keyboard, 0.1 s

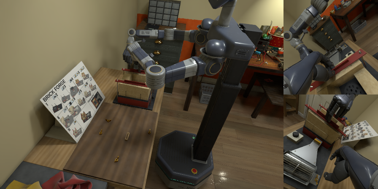R -36 702 1355, 6 100 -1, -20 0 -98, 29, tips 15 17 124, 15 77 126, 6 44 74, -10 41 66, -21 39 60. L 37 641 1156, 2 100 5, -24 5 -97, 0, tips 15 -41 124, 23 -55 125, 7 -55 125, -10 -43 56, -22 -42 51. Base. Camera 832, 5 59 80, 100 -8 0

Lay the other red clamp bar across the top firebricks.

R> x1 L> f1
